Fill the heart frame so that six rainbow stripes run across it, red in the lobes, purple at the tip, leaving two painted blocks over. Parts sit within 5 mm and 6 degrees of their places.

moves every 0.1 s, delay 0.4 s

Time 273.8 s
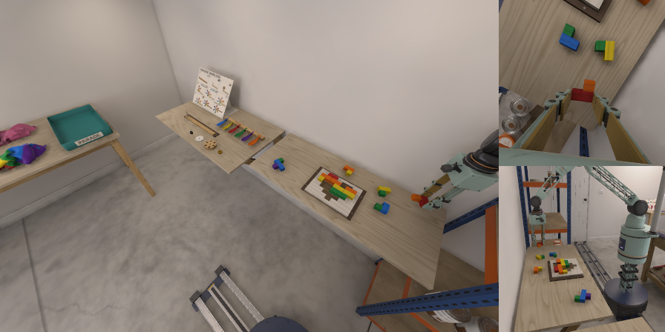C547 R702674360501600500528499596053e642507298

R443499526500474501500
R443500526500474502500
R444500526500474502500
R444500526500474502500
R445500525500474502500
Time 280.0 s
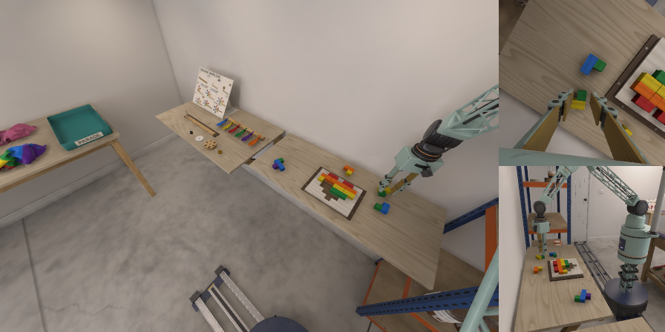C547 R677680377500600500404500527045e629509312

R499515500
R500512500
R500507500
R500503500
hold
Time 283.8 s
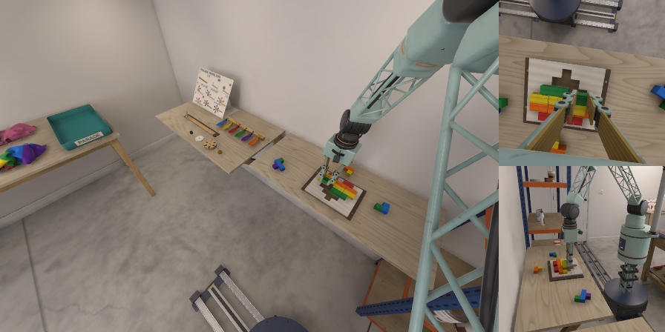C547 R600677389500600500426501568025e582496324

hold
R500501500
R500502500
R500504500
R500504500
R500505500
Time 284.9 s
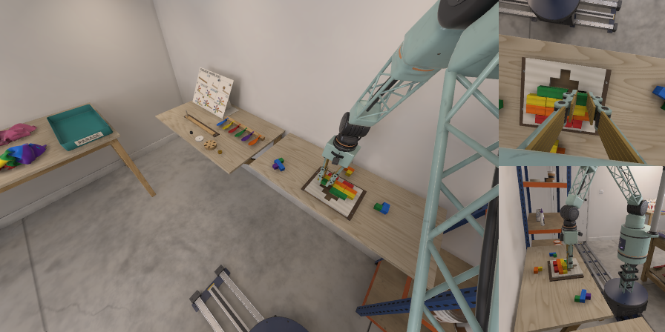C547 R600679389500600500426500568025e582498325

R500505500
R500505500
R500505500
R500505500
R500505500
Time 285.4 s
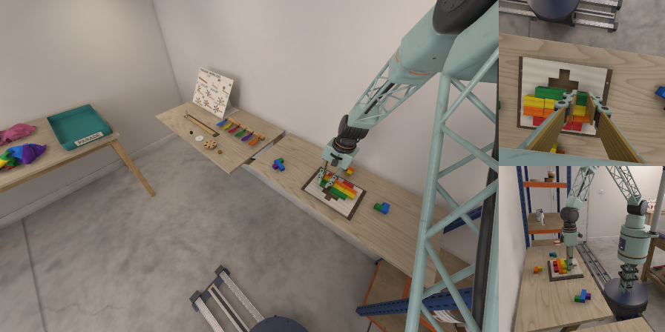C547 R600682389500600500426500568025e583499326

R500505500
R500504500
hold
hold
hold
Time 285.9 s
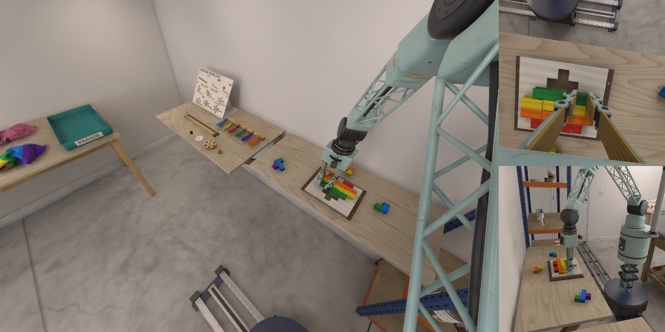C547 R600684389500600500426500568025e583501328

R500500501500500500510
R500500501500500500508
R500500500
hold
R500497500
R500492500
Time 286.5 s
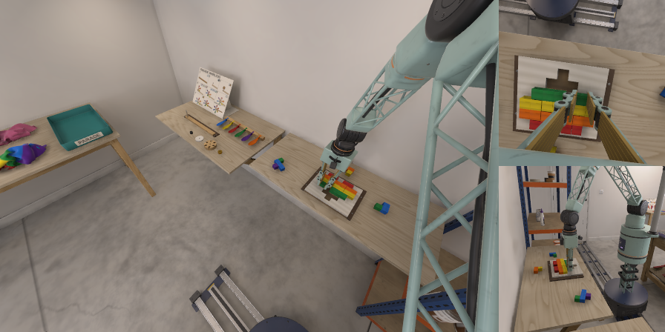C547 R600685390500600500426500568031e583501328

R499485501500501500500
R497478502
R489480508500502500540
R479488515500504500540
R468496524499506500540
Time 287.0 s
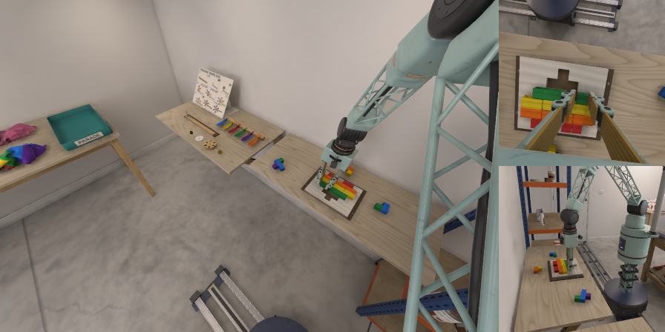C547 R600682390500600500427500568034e583499326

R459500529499508500540
R452500535500510500540
R450501536501510500530
R450500536501510500500
R450500536501510501500
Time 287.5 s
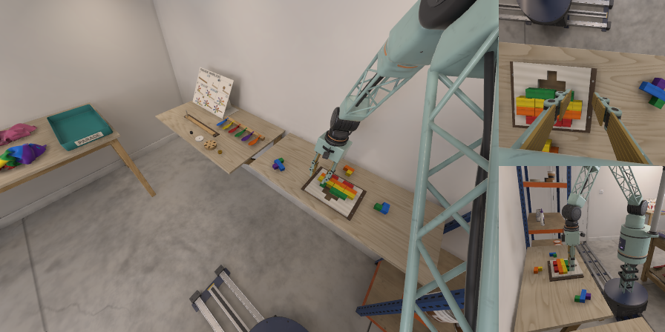C547 R588676398500600499433500574071e573498328

R450501536501510501500
R452501536501509501500
R456502532502508501500
R463505527502507501500
R475509518502505501500
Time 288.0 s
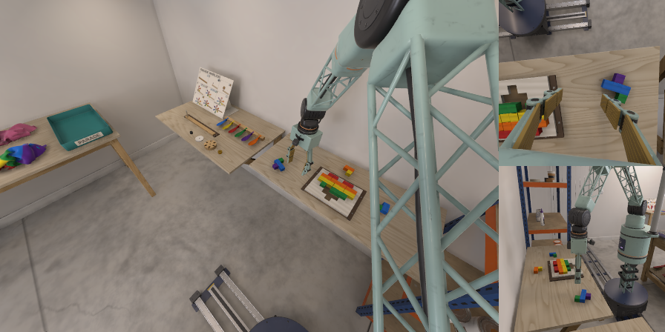C547 R562676417501600499448502585101e556507336

R487512510
R496511504
hold
R500501500501500501500
hold
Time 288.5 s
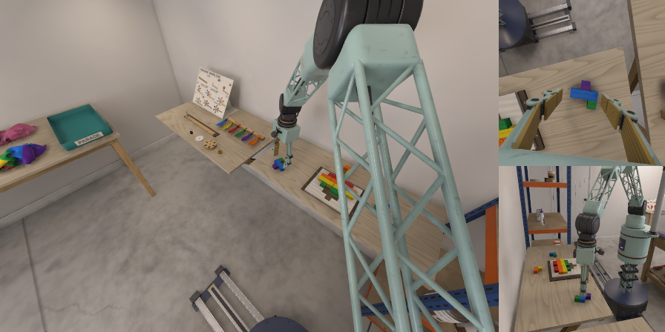C547 R546679429501600499457502590101e546515342

hold
hold
hold
R500504500
R500508500500501500500
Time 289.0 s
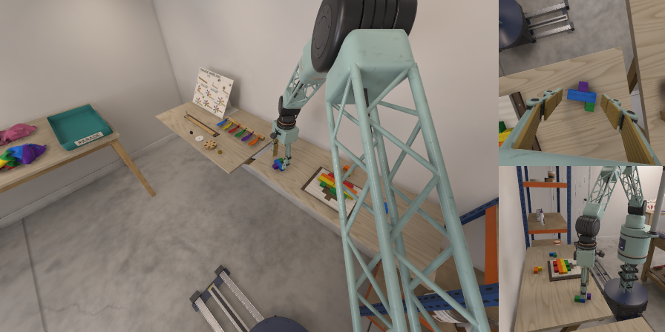C547 R545681429500600500457500590101e546516342

R500513501
R500514501
R500513500
R500511500
R500507500
R500504500
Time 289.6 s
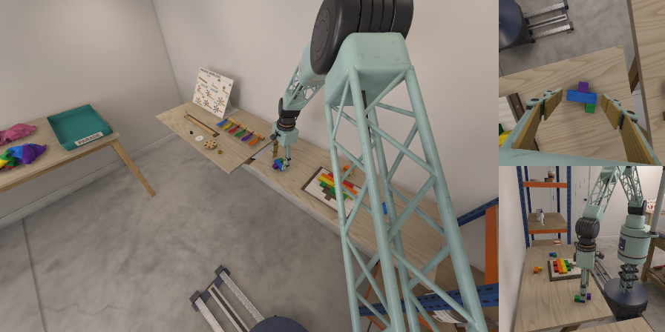C547 R545684429500600500458500591101e546519344

hold
R500500500500500500468
hold
hold
hold
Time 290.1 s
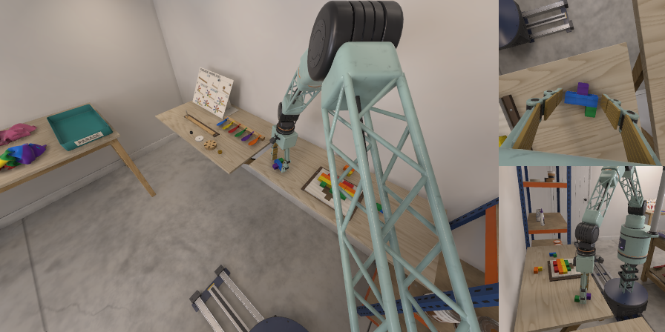C547 R545688429500600500458500591101e546521345

hold
hold
hold
hold
R500494500
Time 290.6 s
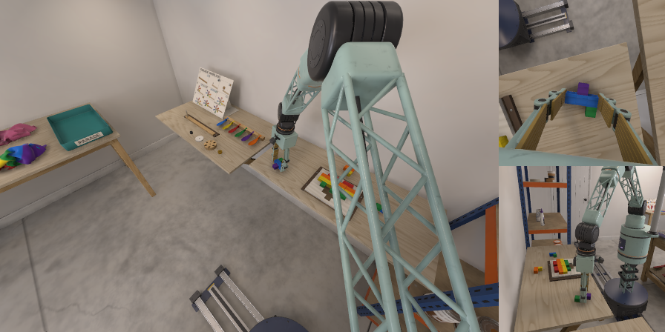C547 R545688429500600500458500591081e546521345

R500487500
R502475498
R505469496500499500500
R513471488500497500500
R522479480499496500500
R534490470499494500500
R542496463499492500500
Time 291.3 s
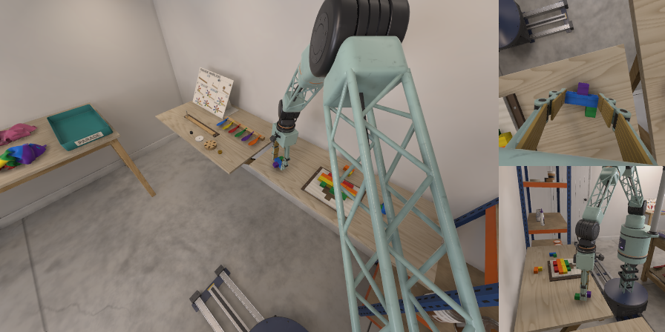C547 R546682429500600500458500591081e547515341

R546500458499492500500
R546500457498492500500
R546499457498491500500
R547499458498491499500
R548500458498491499500
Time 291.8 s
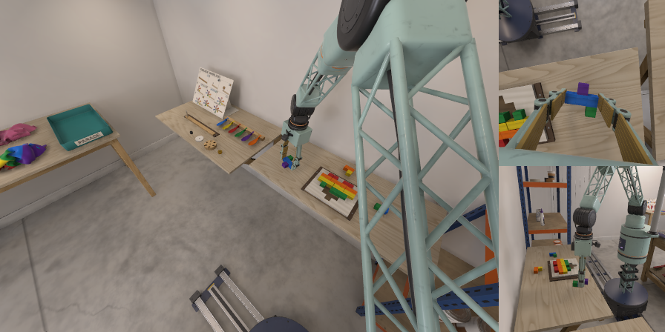C547 R561674415500600502448498586081e558502333

R547500458498492499500
R546500458498492499500
R544500460498492499500
R538501465498493499500
R530503473498494499500
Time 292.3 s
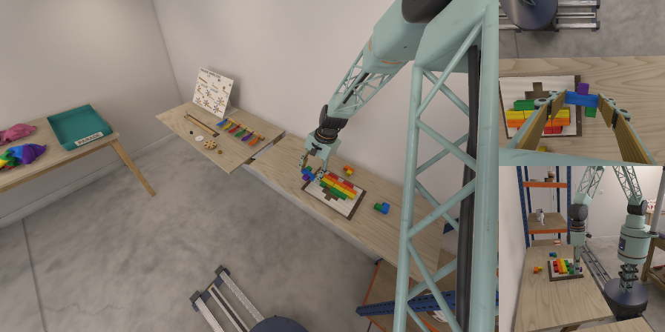C547 R585674393499600502436498577081e574493323

R518507484
R509509492499498498500
R502508498
R500503500
hold
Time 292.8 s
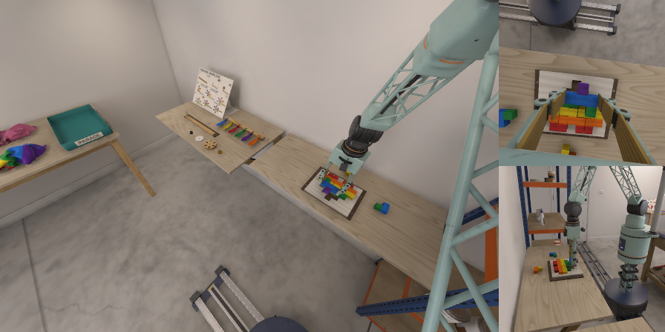C547 R605675376499600501427498568081e587490317

hold
hold
R500501500
R500502501
R500503501
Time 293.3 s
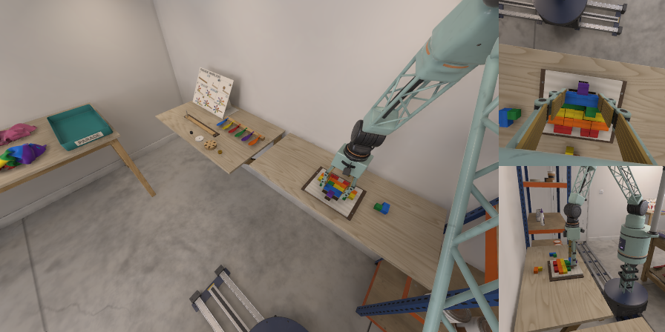C547 R606677375500600500426500567081e587491318

R500504500
R500505500
R500506500
R500506500
R500506500
R500505500
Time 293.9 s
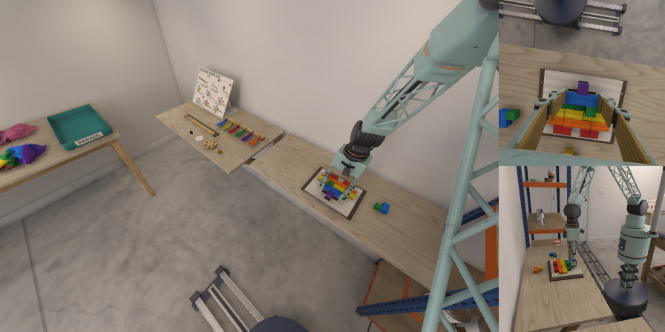C547 R606679375500600500426500567081e587492319

R500505500
R500506500
R500506500
R500506500
R500505500
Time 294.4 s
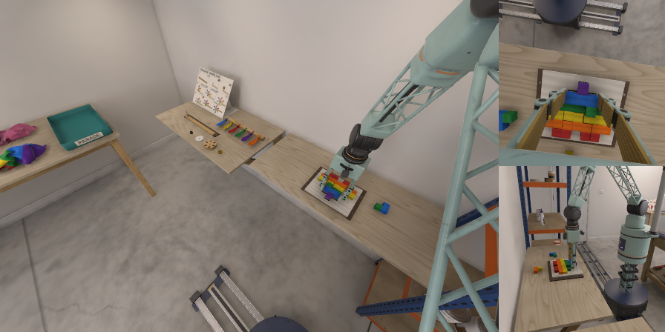C547 R606682375500600500426500567081e588494320

R500505500
hold
hold
hold
R500500500500501500510
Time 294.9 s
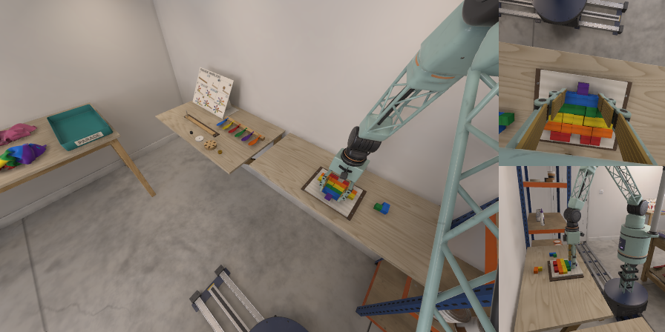C547 R606685375500600500426500567081e588496322

R500500500500501500508
hold
hold
R500499501
R500493501
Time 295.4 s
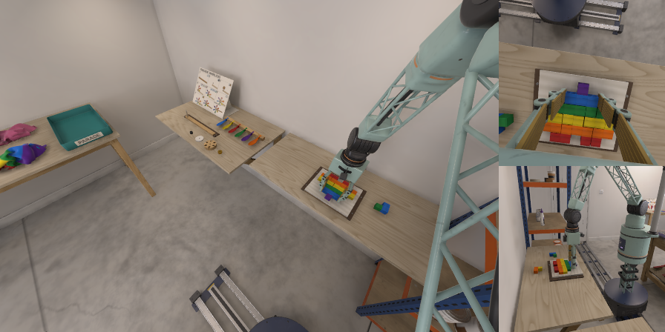C547 R606685375500600500427500568091e588496322

R500485500
R499472496
R497462491500500500510
R493454481
R490452472
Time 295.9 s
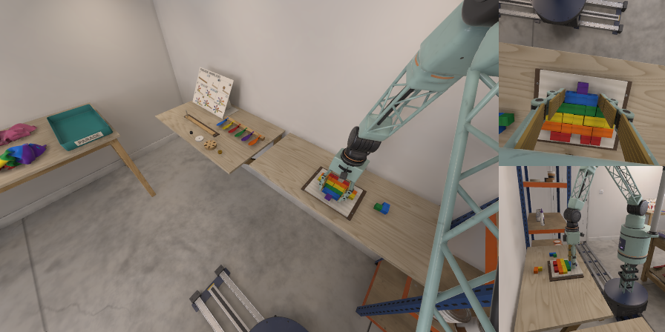C547 R606682375500600500427500568089e588494321

R490453470
R491456474
R494468483
R497480492
R500492499
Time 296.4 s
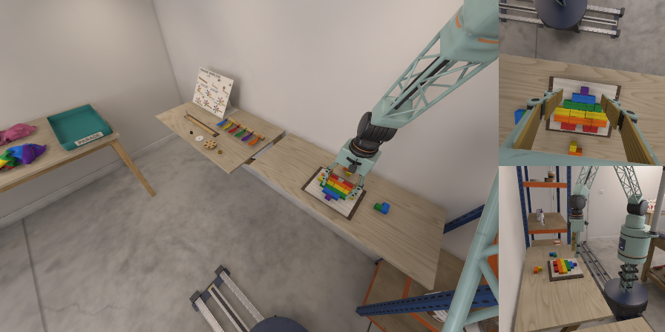C547 R602660365501600502427499568099e582476303

hold
hold
hold
R500500500
hold
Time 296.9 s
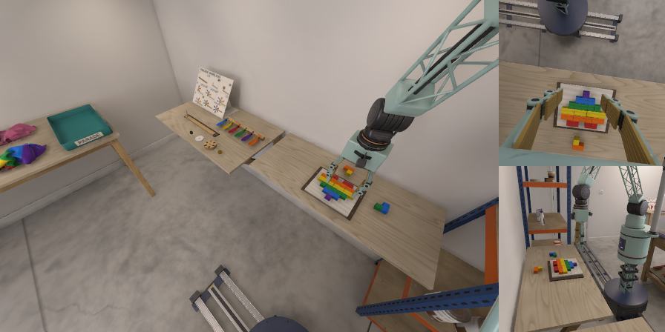C547 R601650361501600501427500568099e579469295

hold
hold
hold
hold
hold
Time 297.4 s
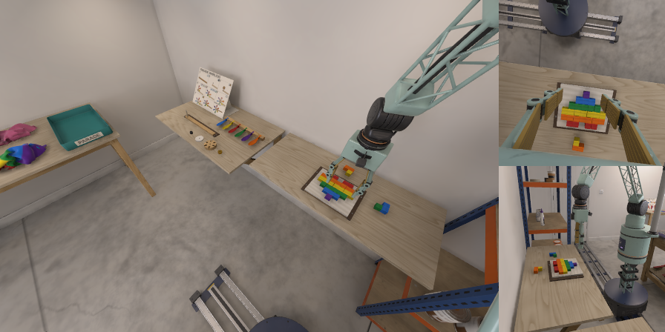C547 R601650361500600500427500568099e579469295

hold
hold
hold
hold
hold
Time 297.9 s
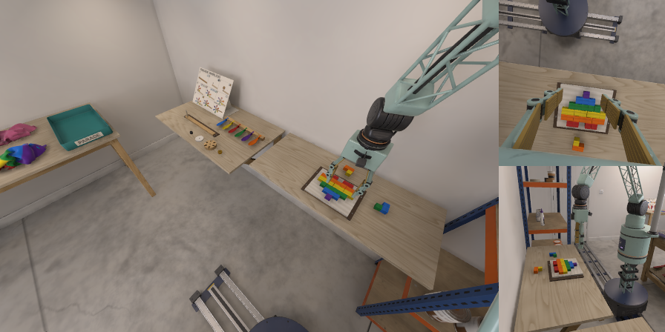C547 R601650361500600500427500568099e579469295

done
